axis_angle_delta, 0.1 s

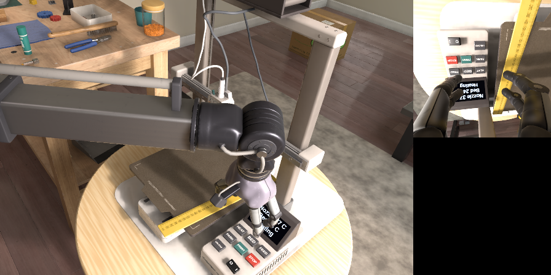R 724 759 42, -10 14 -98, -99 -1 10, 76, tips 10 -46 154, 18 46 147, -18 46 146, -18 -46 146. Camera 1001 379 603, -57 53 -63, 64 76 6

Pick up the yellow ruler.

position: 0.0 0.0 0.0; rotation: -0.74 -0.65 -0.15 0.1; gripper: 12.6; thumb: 0.7 -2.8 -0.7; index: 0.0 2.7 0.0; middle: 0.0 2.8 0.0; ring: 0.0 -2.8 0.0
